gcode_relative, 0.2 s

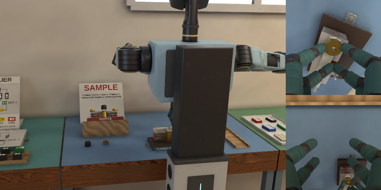R 344 -241 158, 0 9 -100, -100 -1 0, 50, tips 18 -33 131, 19 33 131, -19 33 131, -19 -33 131. L 283 -40 98, -3 8 -100, -94 -35 0, 20, tips 19 18 130, 19 -18 131, -19 -6 127, -19 6 127. Base. Camera -1187 434 666, 95 -19 -26, -19 -98 2

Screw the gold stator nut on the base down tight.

T2 G91 G1 X7.1 Y-0.2 Z0.0 A0.0 B0.1 C-24.0 S5.5
